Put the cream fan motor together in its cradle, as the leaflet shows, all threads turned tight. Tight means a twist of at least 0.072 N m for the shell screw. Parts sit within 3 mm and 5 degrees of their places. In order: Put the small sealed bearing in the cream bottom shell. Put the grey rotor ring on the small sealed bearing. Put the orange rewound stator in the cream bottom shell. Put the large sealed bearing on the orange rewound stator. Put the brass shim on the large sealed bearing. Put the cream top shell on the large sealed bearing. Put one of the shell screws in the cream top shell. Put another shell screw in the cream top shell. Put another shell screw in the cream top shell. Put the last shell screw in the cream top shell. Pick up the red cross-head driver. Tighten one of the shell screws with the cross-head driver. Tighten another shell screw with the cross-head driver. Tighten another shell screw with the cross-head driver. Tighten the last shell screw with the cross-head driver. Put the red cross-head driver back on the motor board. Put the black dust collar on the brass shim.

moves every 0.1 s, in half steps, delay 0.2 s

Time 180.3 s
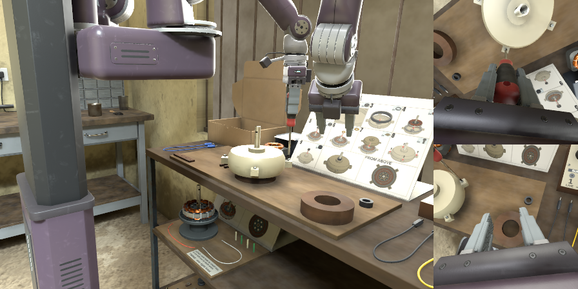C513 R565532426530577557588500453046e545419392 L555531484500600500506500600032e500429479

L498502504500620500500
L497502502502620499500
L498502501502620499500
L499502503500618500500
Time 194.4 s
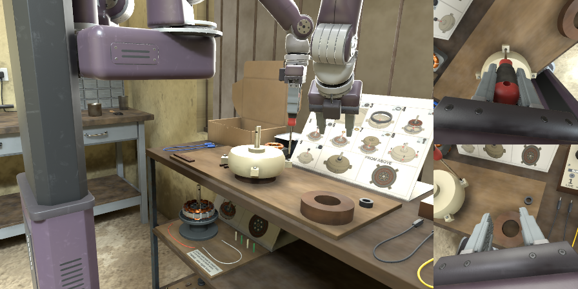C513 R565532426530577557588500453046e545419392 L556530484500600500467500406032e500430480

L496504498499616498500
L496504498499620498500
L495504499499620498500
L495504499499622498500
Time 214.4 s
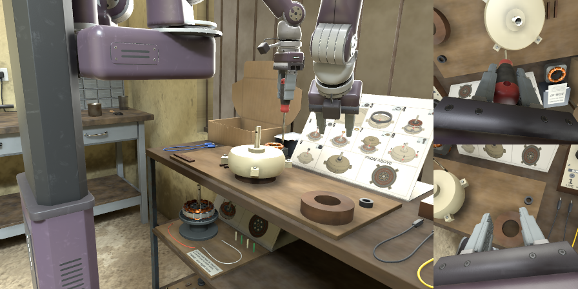C513 R565532426530577557588500453046e545419392 L551521490500600500475499597032e496421483

L478500530502392499500
L475504529501392502500
L476502531501392502500
L478502530500392500500
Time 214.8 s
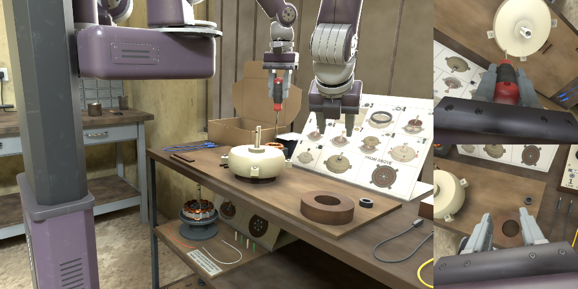C513 R565532426530577557588500453046e545419392 L546521497500600500408500540032e493419486

L478502530502392499500
L476504531502392499500
L476504531502390499500
L476502531500392500500
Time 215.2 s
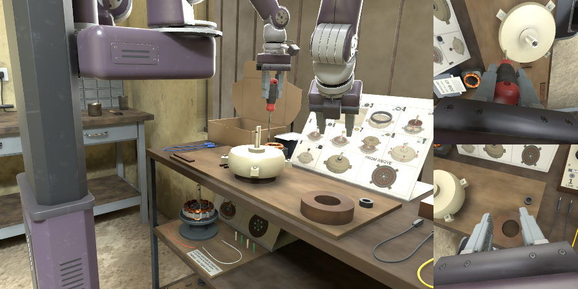C513 R565532426530577557588500453046e545419392 L542522503499600500408499462032e492418490

L478502530500394500500
L481502526501406502500
L483504522501422502500
L488512514500448500500
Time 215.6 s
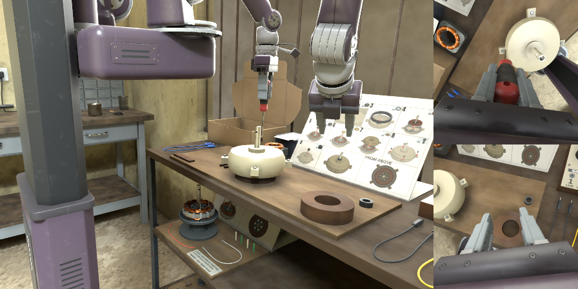C513 R565532426530577557588500453046e545419392 L538523509500600499454499411032e490417494

L491520508502472499500
L495514503502488499500
hold
hold
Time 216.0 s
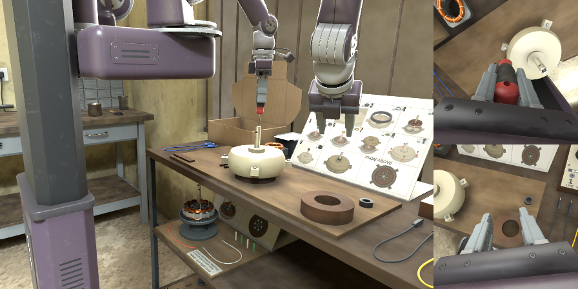C513 R565532426530577557588500453046e545419392 L536527512499600500495500400032e490418496

hold
L496508500
L497516502
L497516502
L498510501
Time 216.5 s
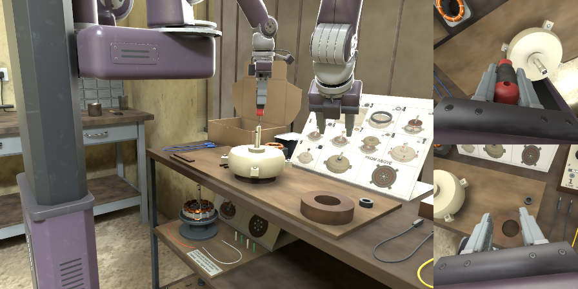C513 R565532426530577557588500453046e545419392 L536528512499600500496500400032e490419496

L497508499
L497506499500508500500
L497506499499548498500
L495506499499592498500
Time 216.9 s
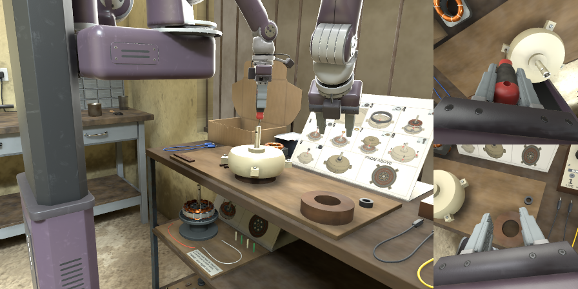C513 R565532426530577557588500453046e545419392 L536530512499600500496500400032e491421496

L495504499497614499500
L495504499498618501500
L495504499500620500500
L493504500500620500500
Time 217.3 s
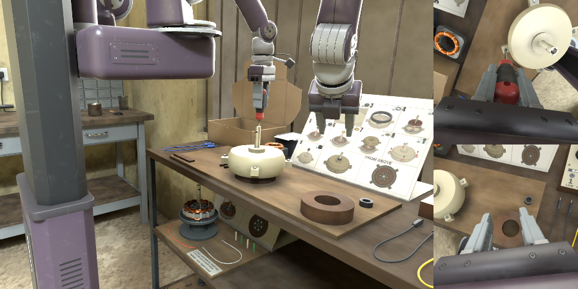C513 R565532426530577557588500453046e545419392 L536531512500600500443500418032e491421496

L493504500500620500500
L492504502500620500500
L492504502500620500500
L493504504500620500500
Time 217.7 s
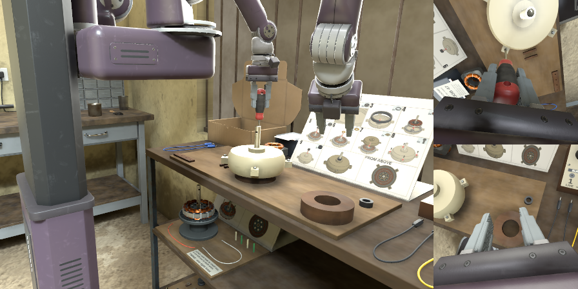C513 R565532426530577557588500453046e545419392 L535531511500600500400500503032e491421496

L495504503503618501500
L495504503503620501500
L496504505502620499500
L496504505502618499500
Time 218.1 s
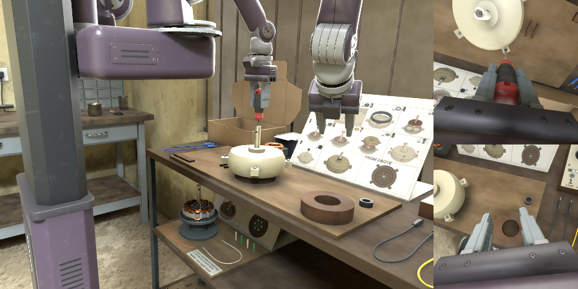C513 R565532426530577557588500453046e545419392 L535531512500600500430500572032e490421496

L497504507502620499500
L499504505502622499500
L499504505502620499500
L499504503503620498500
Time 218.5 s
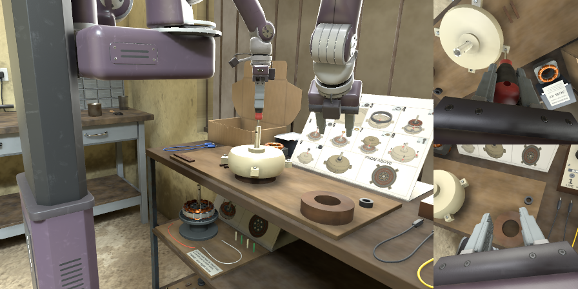C513 R565532426530577557588500453046e545419392 L534531512500600499511501599032e490421497

L499504503503620498500
L499506503501620497500
L501506502501620497500
L501506502501612497500
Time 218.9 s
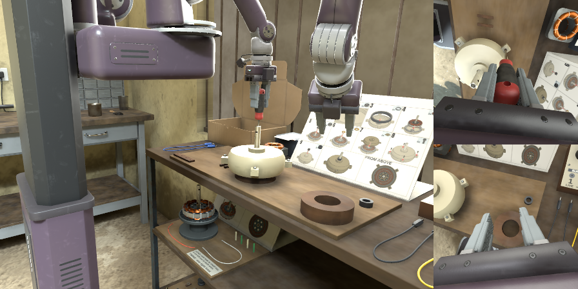C513 R565532426530577557588500453046e545419392 L535531513500600499584501555032e491421497

L500506500501572497500
L498504501
hold
hold
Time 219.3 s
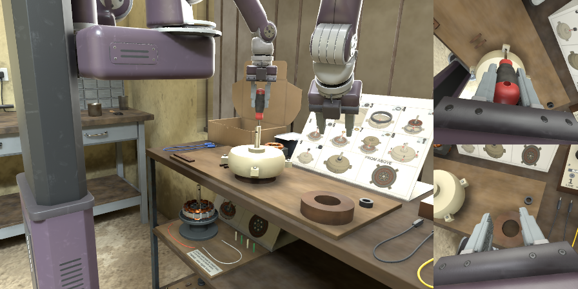C513 R565532426530577557588500453046e545419392 L535531513499600499598500482032e491422497

L498498501
L498490501501492497500
L497488502502452499500
L496492500502408499500
L492498498500388500500
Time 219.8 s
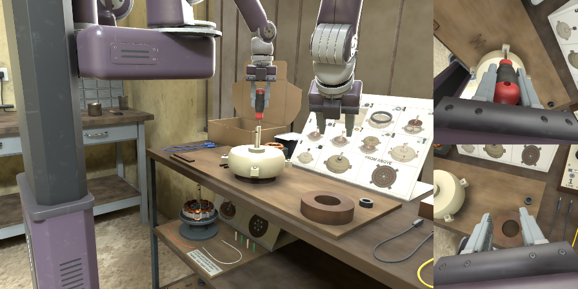C513 R565532426530577557588500453046e545419392 L535530513500600499599500484032e491421497

L495498499500382500500
L496498500500382500500
L495498499500382500500
L495498499500382500500
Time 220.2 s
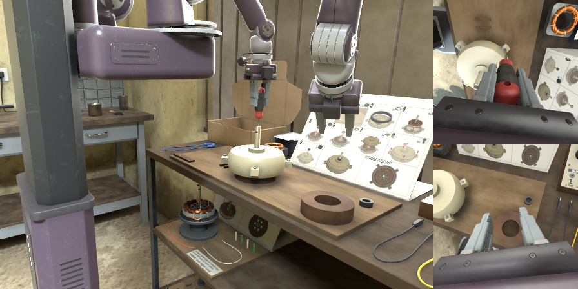C513 R565532426530577557588500453046e545419392 L535530513501600500588499547032e490420497

L496498498498382501500
L496498498498382501500
L498498497500380500500
L498498497500382500500
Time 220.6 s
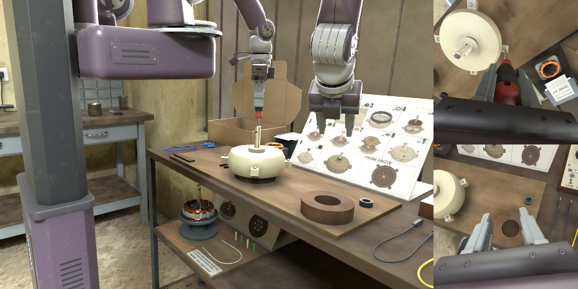C513 R565532426530577557588500453046e545419392 L534530513500600501520499598032e490420496

L498498497500382500500
L499498498500380500500
L499498498500382500500
L499498498500382500500
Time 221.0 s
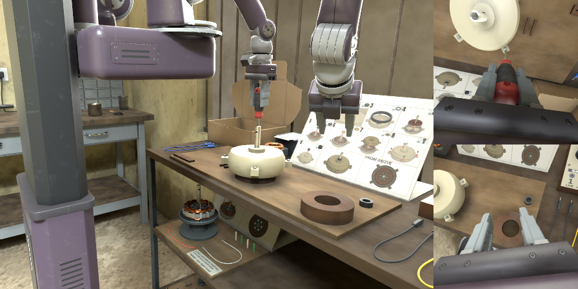C513 R565532426530577557588500453046e545419392 L534530512500600500437500577032e490420496

L500498500500382500500
L501498502500382500500
L501498502502382499500
L498498501502382499500
